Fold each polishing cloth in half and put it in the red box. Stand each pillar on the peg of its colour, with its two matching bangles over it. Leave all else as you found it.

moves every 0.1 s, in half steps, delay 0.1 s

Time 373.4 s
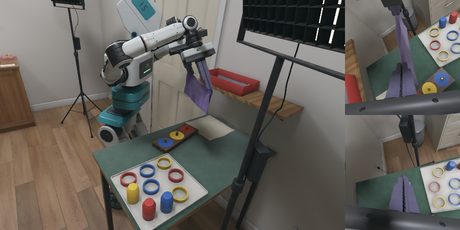C529 R543569441540584464410531470002e451543441 L529569486541577451409530470002e519545585

R498494500500502500500
hold
hold
hold
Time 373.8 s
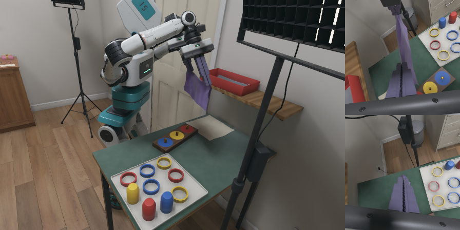C529 R542568441540584463409531471002e452543442 L528567486542577452409531471002e518544585

hold
B500500507
L500500500 B500500520
R502500502 B500500536
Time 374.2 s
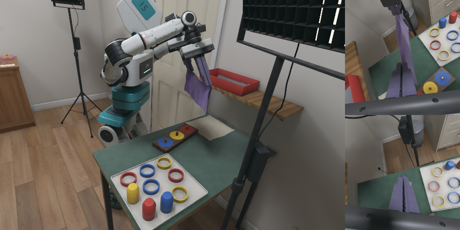C529 R543568441541584464410531471002e452543442 L529567486542577452410531470002e518544586

L502500504 B500500550
R504500502 B500500561
L502500502 B500500566
R502500502 B500500567
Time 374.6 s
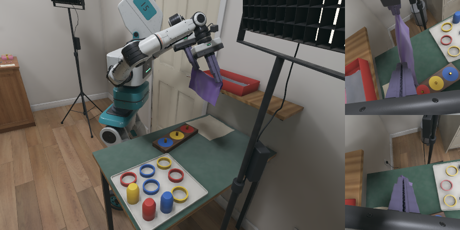C529 R560568459545584470415531458002e470543446 L539567501548577458415531458002e514544598

B500500565
B500500558
B500500546
R498500498 B500500531
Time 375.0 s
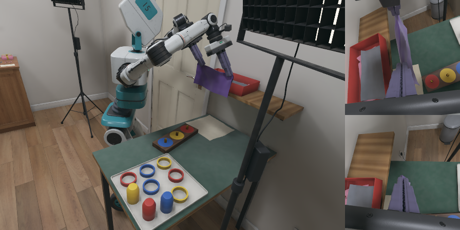C529 R578568486550584479424531442002e492543456 L549567524555577468425530442002e506544614

R498500496 L498500496 B500500515
R499500494
R498500496
hold
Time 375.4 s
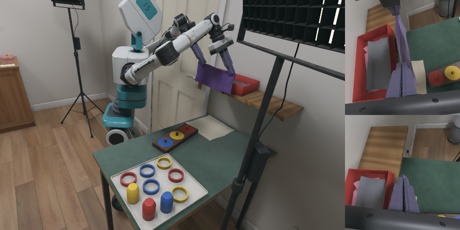C529 R582568495551584482428531438002e498543460 L551567531557577472428531437002e502544618

hold
hold
hold
hold
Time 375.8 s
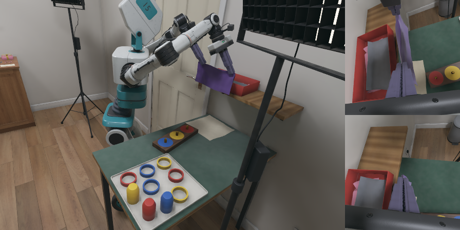C529 R581568494551584482428531438002e497543459 L551567530557577472428531438002e502544618

R509500507 L507500507
R519500516 L519500516
R528502527 L530502527498500502500
R533502533498498502500 L533502531
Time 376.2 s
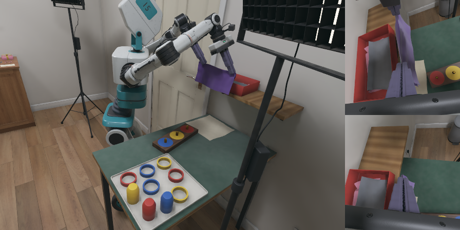C529 R583568496551584482428531438002e499543461 L552567532557577472428531437002e503545619

R537502534 L535502533
R537500534498500500500 L535502533
R537500534498500500500 L537502534500498502500
R537502534 L537502534498498502500
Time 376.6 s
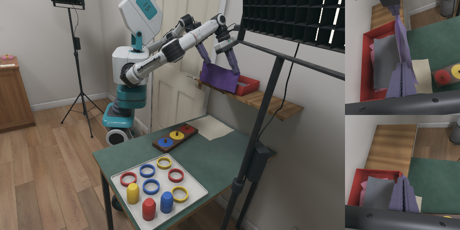C529 R592568504550585481428529437002e506541474 L561568540556577471428529437002e505548625

R537506534498498500500 L535506533
R537510532498498502500 L535510531498500500500
R533518531498500502500 L533518529498500502500
R531524529498500502500 L532526527498500504500
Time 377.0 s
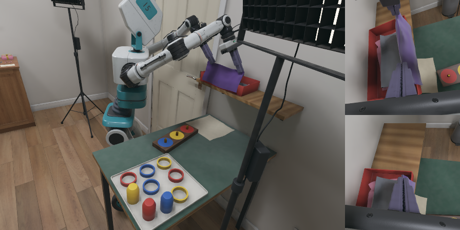C529 R600570511548585481427527437002e512542485 L569570547556578470428527437002e507552630

R530530525496500502500 L530530525498500504500
R528534523496500502500 L528532525498500504500
R528534525498500502500 L526534525496500504500e506518523
R526534525498500502500 L526534525
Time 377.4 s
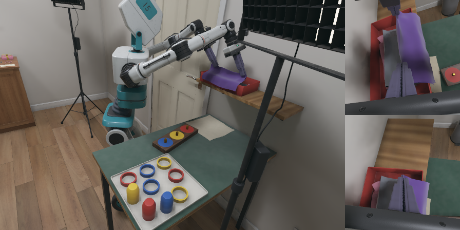C529 R606577517547586478427524436002e516546495 L575577552553579468427524436002e508557634

R526534525498500502500 L528534523498500502500
R528534523498500502500 L528534523
R530534523 L528532525
R530532527 L528534527
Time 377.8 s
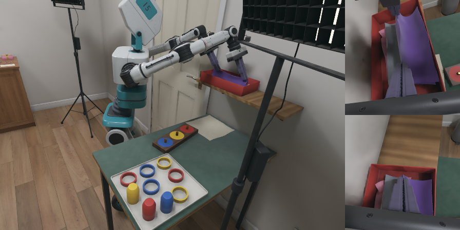C529 R612584521545586477426522436002e519550502 L581583557552579467426522436002e509561637

R530530527503498494500 L530532527502500496500
R530528527505500492500 L530528527505500492500
R524522520507500495500 L524522520507500493500
R519514516505500494500 L517516516
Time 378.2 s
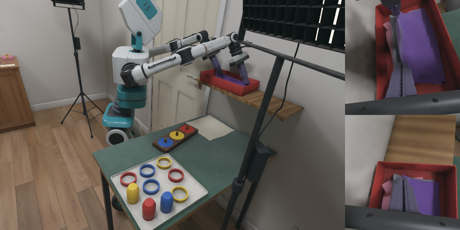C529 R618590527547585479427525436002e521555511 L587590563554578469427525437002e510565641

R509508509 L509506507
R502502502
hold
L498500500
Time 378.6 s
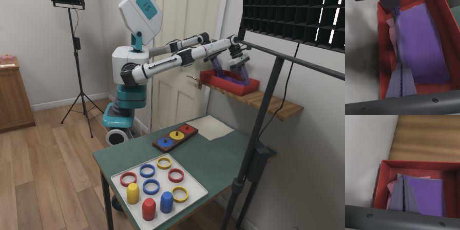C529 R620593529549585480427528437002e522557512 L589592565555578470427527437002e510566641

hold
hold
R500500500500500500514 L500500500500500500515
L500500500500500500514
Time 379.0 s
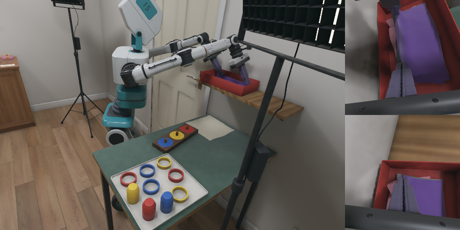C529 R620592529549585480427528437002e522557512 L589592565555578470427527437002e510566641

hold
hold
hold
hold
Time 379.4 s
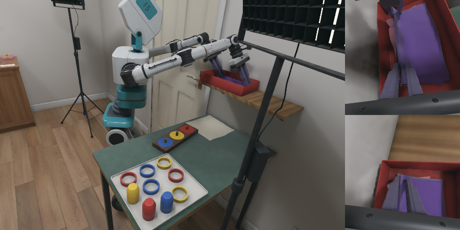C529 R620592529549585480427528437016e522557512 L589592565555578470427527437016e510566641

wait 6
L500500498
hold
hold
R502500500 L500500500502500498500
R506498503504500496500 L504498504505500494500
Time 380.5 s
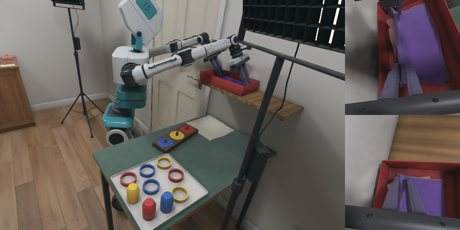C529 R620592529549585480427528437016e522557513 L589592564555578470427527437016e510566641

R509496507511500489500 L509494509509500489500
R515492509516498483500 L515492511514500483500
R515488511518498482500 L513488511518500482500
R511478511513500485500 L511480511514498483500
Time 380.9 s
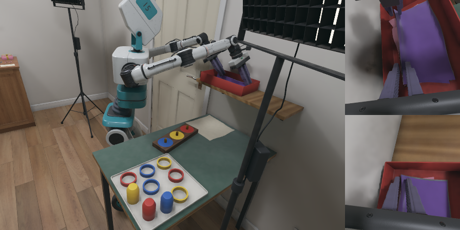C529 R623592530556582486430537439016e522555504 L591591566561575475430537439016e510565641

R505470507509500489500 L505472507509498489500
R500466502507500495500 L500466502505500494500
R496466498 L496464496e493474491
R496470498 L496470496502500498500
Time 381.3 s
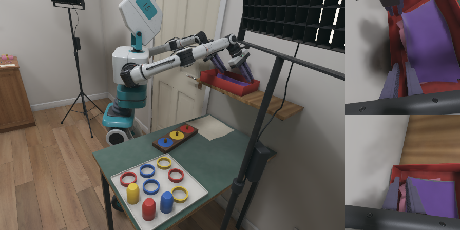C529 R624586532562578492434548442016e520553498 L592585567568571481434548442016e509562640

R498480498500500498500 L498480498
R500490498 L500490500
hold
hold
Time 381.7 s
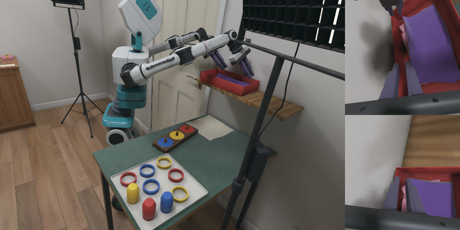C529 R623581531563577493434549442016e520551499 L592581567569570482435549442016e508559639

hold
R487490491500498504500 L485490491500500504539
R472476479497498508500 L470478481497498508500
R455462466495498510500 L455462470497498512500
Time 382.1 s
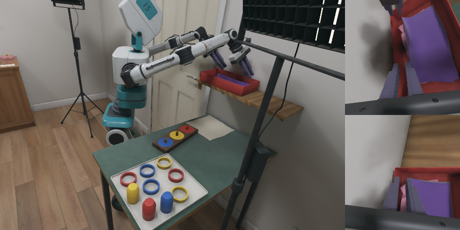C529 R622580530562578493434547442016e519551498 L590579566567572482434547442016e508558638

R445456461495498512500 L445456465497496514500
R442454456495498512500 L437456460497496516500
R440458456495498512500 L435458460499496516500
R438468456497498514500 L433464460500496516500
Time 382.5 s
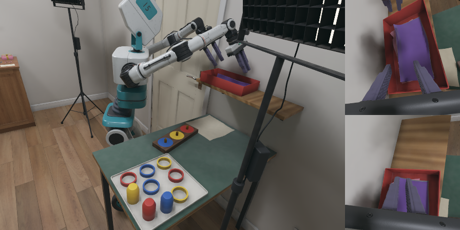C529 R610570521556583491431539439016e515545491 L577570558560578481431538439055e506551631

R436476456501498514500 L429470459500496516500
R434478458503498512500e471482449 L428474459502496516500e478464452
R435480460503496512500e470484453 L429476461504496516500
R449484469503496510500 L443482471503496512500
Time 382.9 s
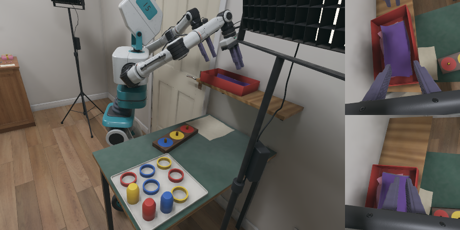C529 R596564512548587492429534438016e509541481 L562563549550585484428531437055e502544621

R466490479501498508500 L464488479501498508500
R485496491 L483494490
L494498497500500502500
R500500500 L500500500
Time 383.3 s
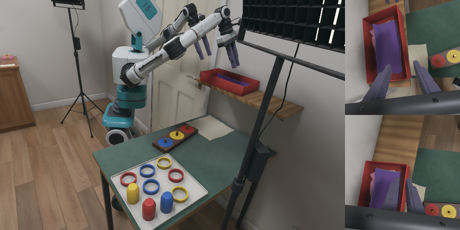C529 R589562508544589494429531437016e506539475 L555561545546588486428527436055e499540614

hold
R498502498500500500493
R487514491500502500500
R472528479502504500493
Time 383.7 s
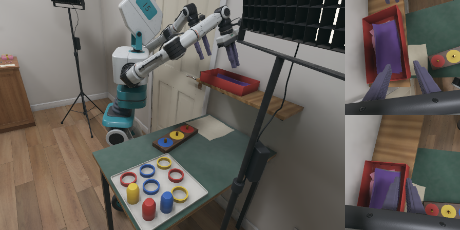C529 R588563507544589493428531437008e505540473 L555561545546588486428527436055e499540614

R459544468502504498497
R447554463502504498500
R443560461502506500497
R443560461502506500500
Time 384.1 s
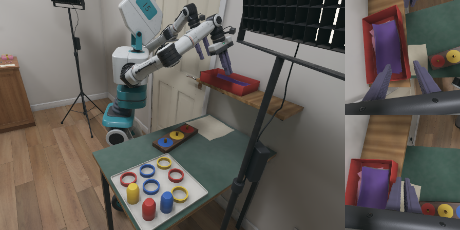C529 R577574500546589493427533440000e498547457 L555561545546588486428527437055e499540614

R445562461502506500500
R449568465502506500500
R462576476504502498500
R475584488506500497500e468544457
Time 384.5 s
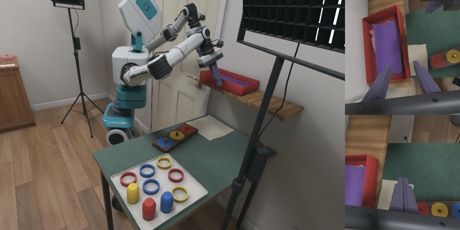C529 R568587493547588492425535444000e491554446 L555561545546588486428527437055e499540614

R488588497506500497500
R496588504507500495500
R499592506509500495500
R501590508509498493500
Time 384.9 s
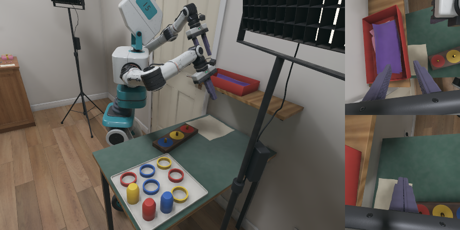C529 R565609493551586498427542446000e485567437 L555561545546588486428527437055e499540614

R503590508509498493500
R505588511509498493500
R512586517507500493500
R522584524507500495500e516512505
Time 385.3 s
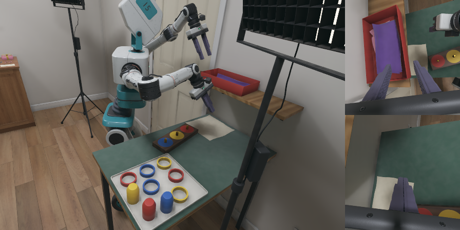C529 R567629495556583503430549448000e483575434 L555561545546588486428527437055e499540614

R533578533505500494500e535502517
R541570536505500494500
R543570538
R542570540502500496500
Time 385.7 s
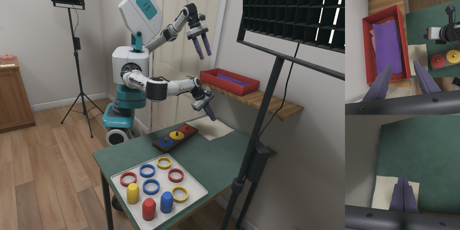C529 R574643502559581505432553450000e489575437 L555561545546588486428527436055e499540614

R544568540505500494500
R546566541505500494500e552520541
R546566543503500494500e556520549
R548564543
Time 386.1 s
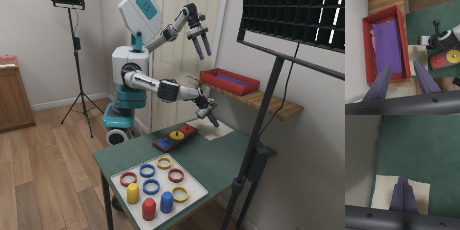C529 R585661512561579507434556451000e505580449 L555561545546588486428528436055e499540614

R550562543
R550556543
R541544536
R530528525
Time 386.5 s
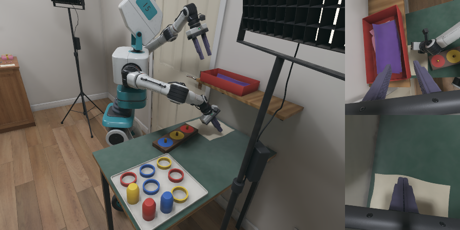C529 R594673521561579507434556451000e514587460 L555561545546588486428527437055e499540614

R517512514502500498500
hold
hold
hold
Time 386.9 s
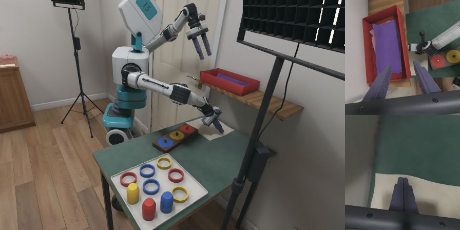C529 R596675522562578508434557451000e516589462 L555561545546588486428527437055e499540614

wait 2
R504506500
R510512503
R512514503498498500500e510502517
R510512503
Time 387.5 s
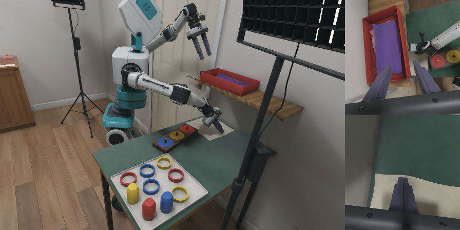C529 R597676523562578508434557451000e516590463 L555561545546588486428527437055e499540614

hold
R500504500
hold
hold
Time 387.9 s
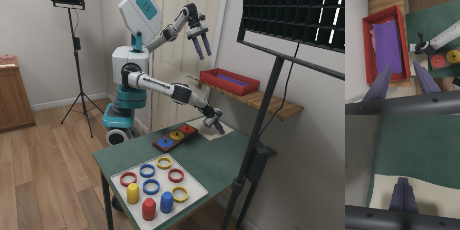C529 R599678523562578508435557450000e517590465 L555561545546588486428527437055e499540614

hold
R500502500
R500506500
R500506500
R500508500
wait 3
R507508493
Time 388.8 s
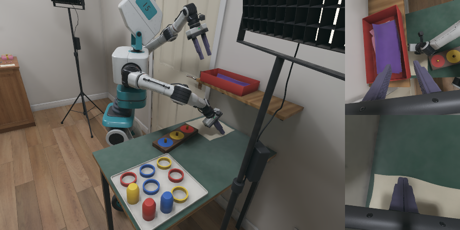C529 R599678523562578508435557450000e517590465 L555561545546588486428527437055e499540614

R518508476
R526508460
R528508456
R528508454
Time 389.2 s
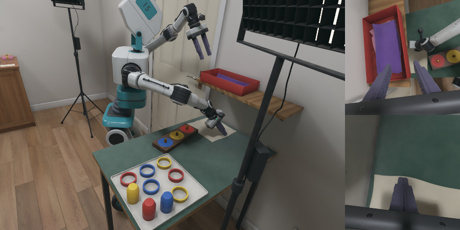C529 R603678519562578509435557450000e516590464 L555561545546588486428527436055e499540614

R528508454
R528508454
R528508454
R528508454
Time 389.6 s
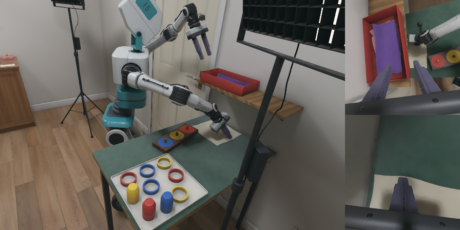C529 R609678510562578509435558450000e516590462 L555561545546588486428527437055e499540614

R528508454
R528510454
R528510454
R528508454
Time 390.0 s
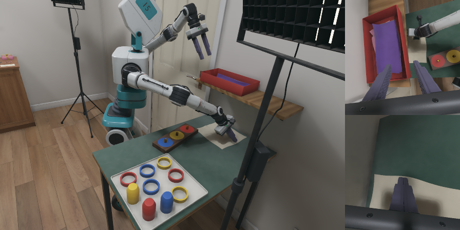C529 R615678502562578509435558451000e515591462 L555561545546588486428527436055e499540614

R528510454
R528510454
R528508454
R528508454
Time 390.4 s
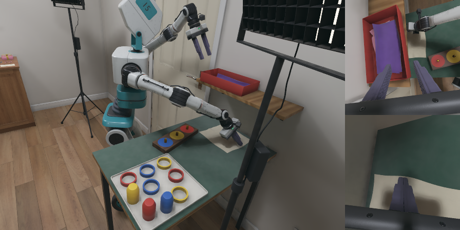C529 R621678493562578509435558451000e516592463 L555561545546588486428527436055e499540614

R528508456
R521508464
hold
hold
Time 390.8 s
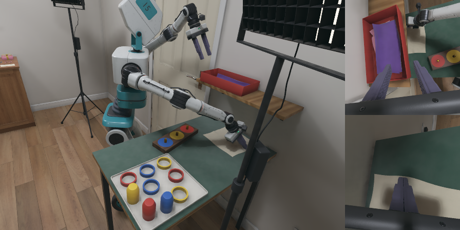C529 R626678486562578509435558451000e517596465 L555561545546588486428527437055e499540614

R501508494
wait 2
R500496498
R498490496
R500490496
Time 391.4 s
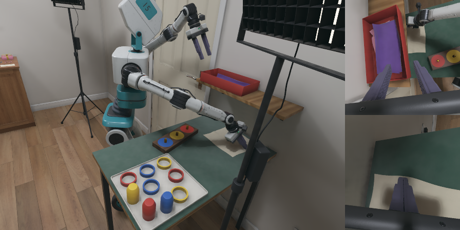C529 R626678486562578508435557450000e516595464 L555561545546588486428527437055e499540614

hold
hold
hold
R488490501498502500500
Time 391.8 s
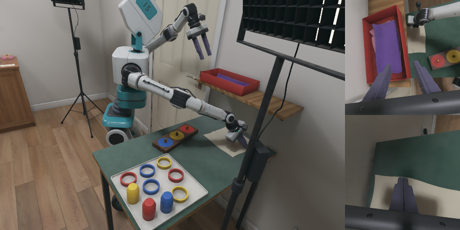C529 R626677485562578508435557450000e516595464 L555561545546588486428527437055e499540614

R476480502496502502500
R464470503494502503500
R451470505492504503500
R441482505488506503500
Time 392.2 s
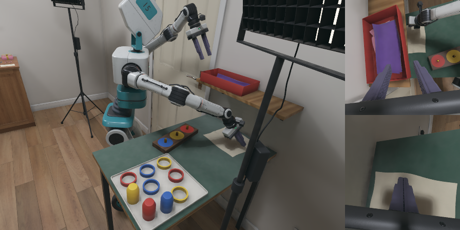C529 R620672486561579504433554449000e514590460 L555561545546588486428527437055e499540614

R438496502484506504500
R438502502484506504500
R438504502484506504500
R436504502484506504500e495486493
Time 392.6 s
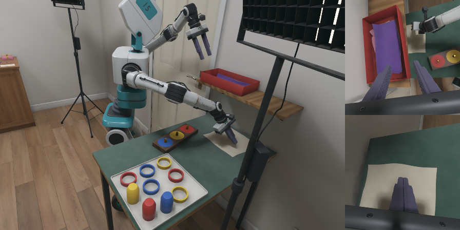C529 R606671487559580492430547447000e510584454 L555561545546588486428527437055e499540614

R438504500484506504500
R452504501486504505500
R468504501490504503500
R484502500
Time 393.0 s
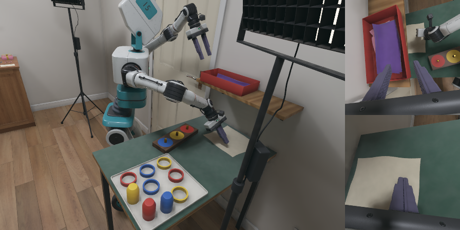C529 R594671487557580481426539444000e509582453 L555561545546588486428527437055e499540614

R494502499
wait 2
R500500502
R502500504 B500500499
R501500506500498500500 L500500498 B500500497
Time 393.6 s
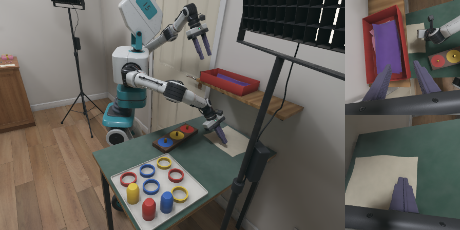C529 R593671487556580479426538445000e509582453 L555561545546588486428527437055e499540614

R501500506 L500500496500502500500 B500500495
R503500508 L499500492 B500500493
R507500511500498500500 L497500492500502500500 B500500491
R507502515 L499500492 B500500488
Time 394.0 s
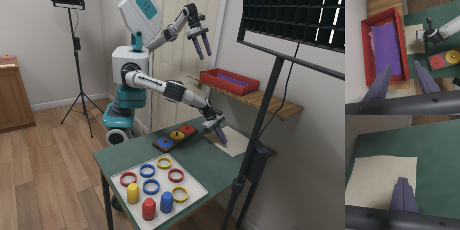C529 R592671486556580479425538445000e508582453 L554561542545588484426527439055e500540612

R508500519500496500500 L499500492500502500500 B500500486
R512500525500494500500 L499500492 B500500485
R515500530500494500500 L499500494 B500500484
R517500534500494500500 L499500494500502500500 B500500482
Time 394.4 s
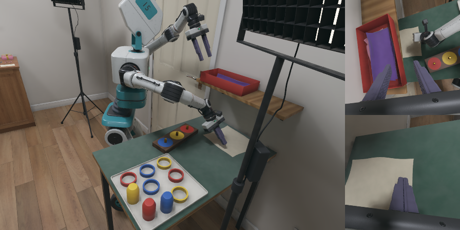C529 R591671484556580478425538446000e506583452 L553561536544588482423527442055e502540609

R517500538500494500500e518494524 L499500494 B500500481
R518500540500494500500 L499500494 B500500480
R520498542500492500500 L498500496 B500500479
R520500544500492500500 L498500496500502500500 B500500478
